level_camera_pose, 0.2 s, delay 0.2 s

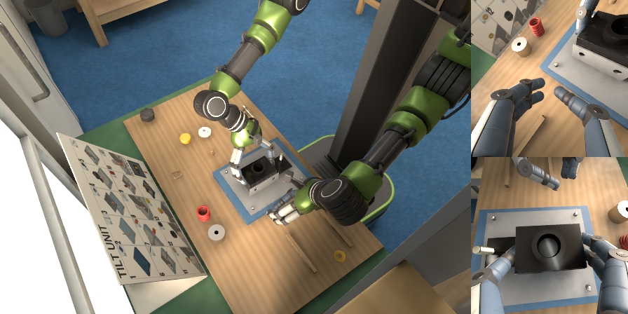R 30 808 490, 25 80 -54, -84 -10 -53, 84, tips 0 -51 145, 12 51 147, -12 50 146. L 76 800 366, -64 77 4, 39 28 88, 14, tips 0 16 145, 12 -15 147, -12 -15 147. Base. Camera 886, -3 83 56, 100 4 0
R508702373525580446416490447084t500500500i500500500m500500500 L519700342436577504539528588014t500500500i500500500m500500500 B500500500

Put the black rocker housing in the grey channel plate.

R508704373525580446416490447069t500531496i500476499m500476498 L519700342436577504539528588013
